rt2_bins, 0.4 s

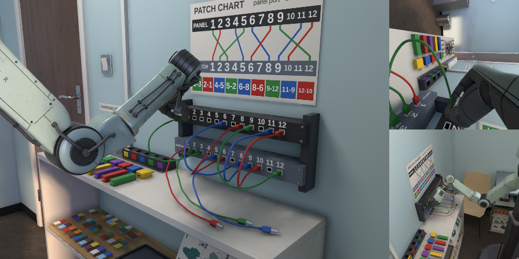R 165 683 232, 4 76 -65, -100 6 0, 7, tips 21 37 148, 22 72 149, 8 54 76, -13 51 67. Base. Camera 698 -254 411, -45 87 -20, 89 45 0

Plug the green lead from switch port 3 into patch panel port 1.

0 128 126 128 127 127 134 238 127 129 129 128 129 129 128 127 134 128 125 135 128 128 128
